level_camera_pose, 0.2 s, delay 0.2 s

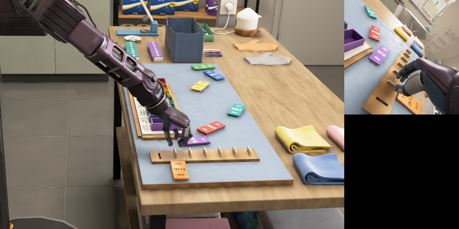R 47 701 1387, 0 100 0, 99 0 14, 14, tips 13 26 105, 20 53 105, 6 52 105, -9 34 55, -18 33 50. Base. Camera 773, 2 41 91, 100 -5 0
R512675597500600500599500514014t500500500i500500500m500500500r500500500l500500500 B500500500

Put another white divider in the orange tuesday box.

R512678597500600500599500514013
